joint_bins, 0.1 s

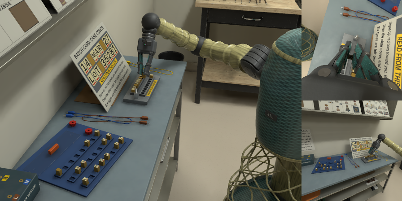R joints 145 110 64 125 104 91 -19, 488 -529 127, 39 36 -84, 68 -73 0, 15. Torso joints 450. Base. Camera 1295 830 939, -45 -72 -52, -85 53 1

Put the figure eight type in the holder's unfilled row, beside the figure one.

128 137 134 129 127 135 121 19 128 128 128 128
